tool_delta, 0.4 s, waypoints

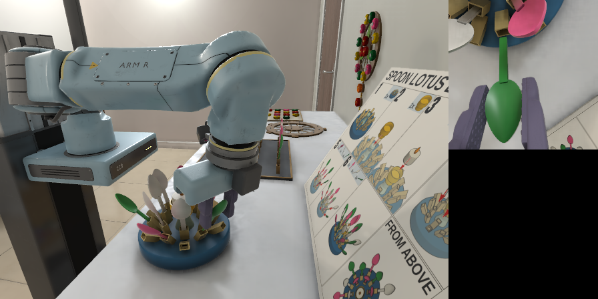R -6 210 325, -12 98 14, 78 0 63, 31. Camera 315, -1 33 94, 100 4 0

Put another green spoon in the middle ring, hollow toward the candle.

R504501509500500500499
